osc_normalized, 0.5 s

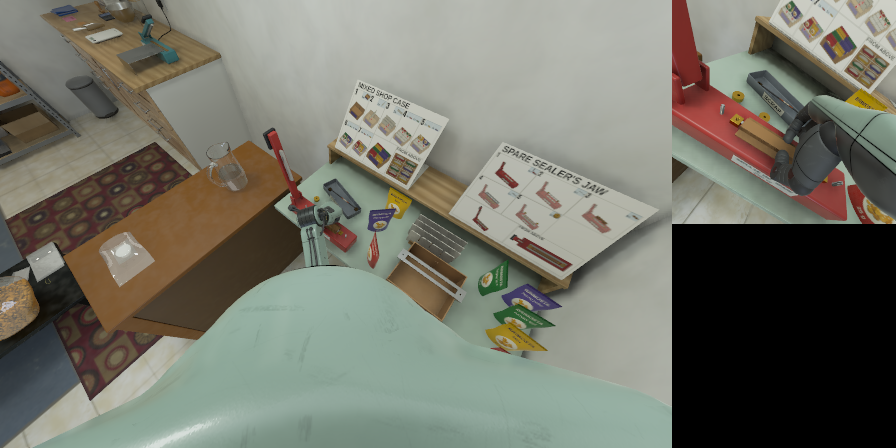R 610 -25 810, 7 8 -99, 71 -70 0, 6, tips 24 38 128, 24 72 129, 8 54 75, -14 52 67. Camera 97 -8 1644, 51 -6 -86, -12 -99 0

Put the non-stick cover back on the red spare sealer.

[-0.001, -0.004, -0.015, 0.000, 0.000, 0.000, 1.00, 0.000, 0.000, 0.000, 0.000, 0.000, 0.000, 0.000, 0.000, 0.000, 0.000, 0.000, 0.000]
